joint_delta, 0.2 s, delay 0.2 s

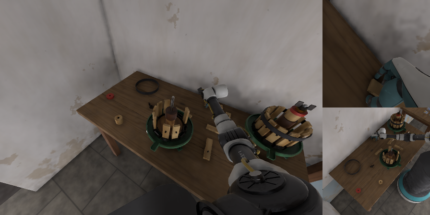R joints 31 40 58 21 -57 23, 520 -631 15, 0 0 -100, 77 -64 0, 28, tips 15 17 125, 15 77 126, 6 43 74, -10 41 66, -21 39 60. Torso joints 311. Base. Head -26 43. Camera 96 -42 632, 61 -32 -72, -44 -90 2

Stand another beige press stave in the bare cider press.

R500500500500499500491t500506500i500492500m500500500r500500500l500500499 B500500500 E500500
